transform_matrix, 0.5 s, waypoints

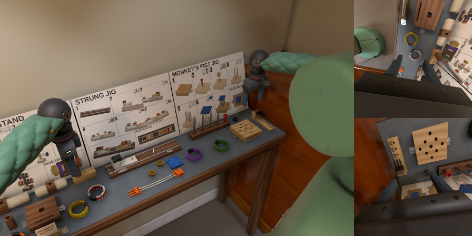R 688 -648 124, 1 0 -100, 17 99 1, 85. L 763 204 200, 0 0 -100, 98 -18 0, 54. Camera 25 376 871, 62 -52 -58, -65 -76 -2
right matrix: -0.985 0.171 0.007 0.688 0.171 0.985 0.005 -0.648 -0.006 0.006 -1.000 0.124; gripper: 0.085
left matrix: 0.178 0.984 -0.001 0.763 0.984 -0.178 -0.001 0.204 -0.001 -0.001 -1.000 0.200; gripper: 0.054

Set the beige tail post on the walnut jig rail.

right matrix: -0.985 0.173 0.006 0.687 0.173 0.985 -0.001 -0.665 -0.006 0.000 -1.000 0.096
left matrix: 0.174 0.985 0.005 0.761 0.985 -0.174 0.002 0.211 0.003 0.005 -1.000 0.202
